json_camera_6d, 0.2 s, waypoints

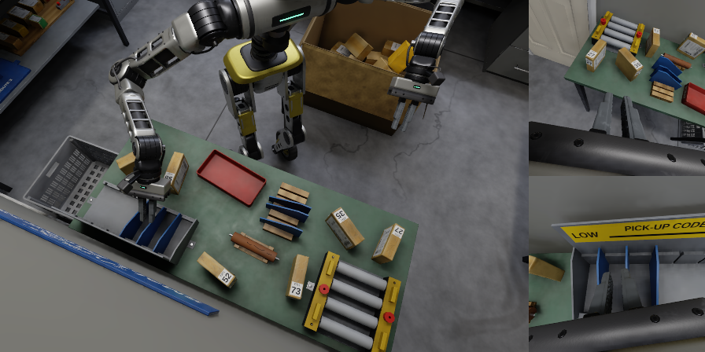R -331 116 860, -16 90 40, -98 -18 3, 14. L 373 -139 838, -21 92 34, -97 -25 7, 14. Base. Camera 987, 4 -39 -92
{"right": {"position": [-0.331, 0.116, 0.860], "rotation": [-0.100, 0.392, -0.914, -0.983, -0.184, 0.028], "gripper": 0.014}, "left": {"position": [0.373, -0.139, 0.838], "rotation": [-0.144, 0.313, -0.939, -0.967, -0.247, 0.066], "gripper": 0.014}, "base": [0.000, 0.000, 0.000]}

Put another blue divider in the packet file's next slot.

{"right": {"position": [-0.277, 0.109, 0.863], "rotation": [0.019, 0.407, -0.913, -0.999, -0.031, -0.035], "gripper": 0.014}, "left": {"position": [0.373, -0.139, 0.838], "rotation": [-0.144, 0.313, -0.939, -0.967, -0.247, 0.066], "gripper": 0.014}, "base": [0.000, 0.000, 0.000]}
